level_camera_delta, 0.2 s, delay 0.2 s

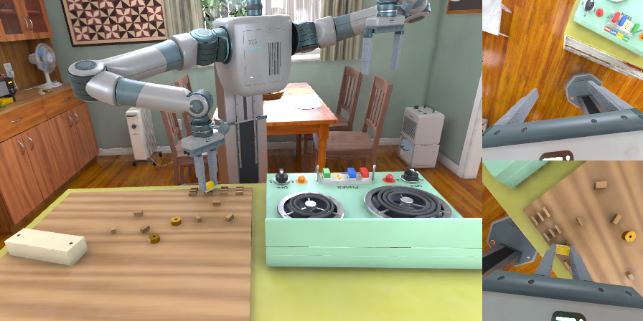R -130 465 892, 0 100 0, -69 0 -72, 34. L 475 177 1143, 0 100 0, -88 0 -47, 128. Base. Camera 507, -2 40 92, 100 5 0

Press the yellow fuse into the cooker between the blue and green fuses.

R502478500500500500490 L500500500500500500500 B500500500
